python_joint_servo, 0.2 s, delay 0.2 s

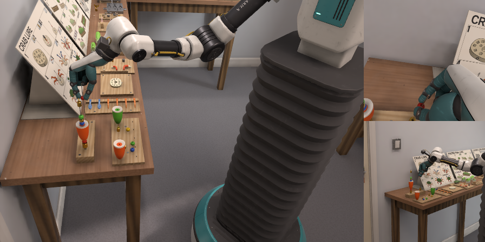R joints 22 26 83 6 -69 60, 567 -456 153, 28 21 -94, 57 -82 -1, 1, tips 16 35 125, 16 57 126, 7 44 67, -10 41 60, -21 40 55. Torso joints 449. Base. Camera 949 247 691, -61 -49 -62, -69 72 10
arm.servo_j([0.392, 0.456, 1.443, 0.113, -1.204, 1.039])
arm.gripper.move(0.001)
arm.move_thumb(0.016, 0.035, 0.125)
arm.move_index(0.016, 0.057, 0.126)
arm.move_middle(0.007, 0.044, 0.067)
arm.move_ring(-0.010, 0.041, 0.060)
arm.move_little(-0.021, 0.040, 0.055)
torso.move(0.449)
base.move(0.000, 0.000, 0.000)

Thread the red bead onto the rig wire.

arm.servo_j([0.365, 0.402, 1.295, 0.053, -1.025, 1.049])
arm.gripper.move(0.000)
arm.move_thumb(0.017, 0.041, 0.123)
arm.move_index(0.017, 0.052, 0.124)
arm.move_middle(0.007, 0.044, 0.068)
